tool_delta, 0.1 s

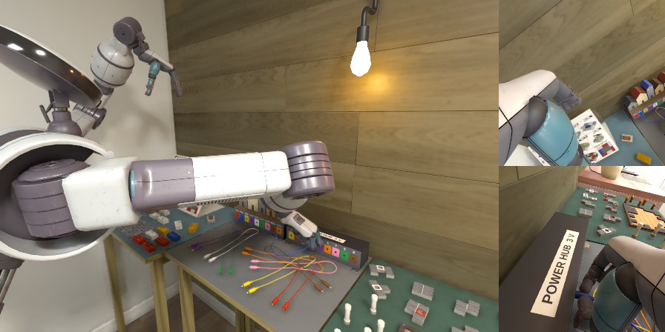R 234 539 908, 26 94 22, 64 0 -76, 0, tips 22 45 133, 27 69 135, 9 56 79. L -358 -78 1108, 0 100 0, -69 0 -73, 119, tips 21 14 152, 30 -130 154, 6 -130 154. Base. Camera 570, 0 22 98, 100 2 0

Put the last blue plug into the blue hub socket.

R508498502500501500501t504514493i503486492m500500500 L500499501500500500500 B500500500
